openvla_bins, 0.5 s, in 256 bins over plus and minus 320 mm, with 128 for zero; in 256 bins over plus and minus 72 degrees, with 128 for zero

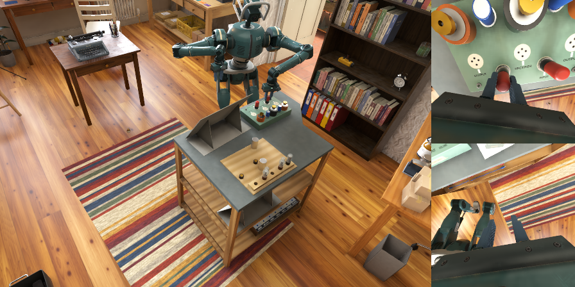R 19 -452 1974, -5 70 71, -85 35 -40, 34. L 375 -323 2033, -5 71 70, -97 12 -20, 25. Base. Camera 1282, 5 -71 -70

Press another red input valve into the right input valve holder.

128 128 128 128 128 128 80 128 132 132 128 128 128 40 128 128 128
